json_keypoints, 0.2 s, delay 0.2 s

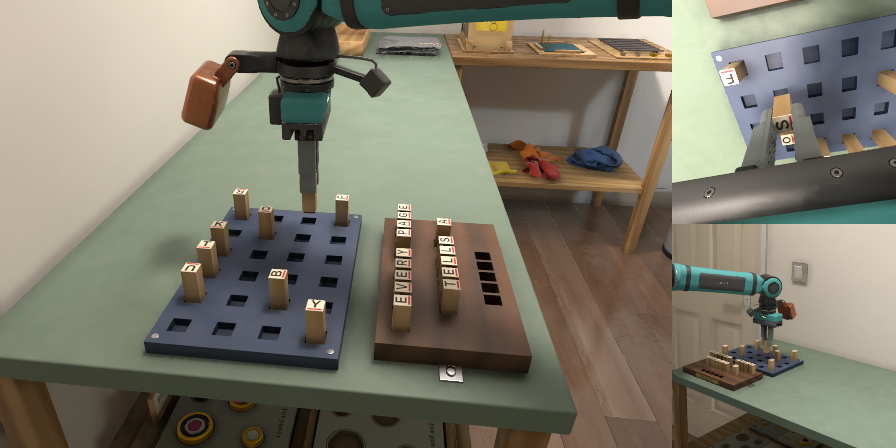R 832 338 92, 0 0 -100, -79 62 0, 17. Camera 299 655 371, 72 -49 -49, -56 -83 1
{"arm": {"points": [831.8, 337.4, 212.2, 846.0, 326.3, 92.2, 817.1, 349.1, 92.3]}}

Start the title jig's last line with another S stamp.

{"arm": {"points": [728.3, 294.9, 230.0, 738.2, 294.8, 110.0, 718.2, 295.1, 110.0]}}
